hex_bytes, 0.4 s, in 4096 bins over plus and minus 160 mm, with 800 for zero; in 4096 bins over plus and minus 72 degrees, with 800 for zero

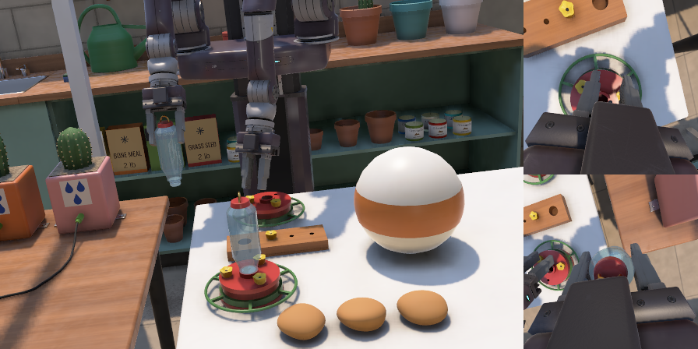R -267 386 1357, -2 89 -45, -100 0 5, 56. L -73 513 1334, -19 90 -39, -89 1 45, 31. Camera 616, -4 34 94, 99 11 0

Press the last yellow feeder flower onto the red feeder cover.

8037FE80480080080079FB024979648547EB7349D0
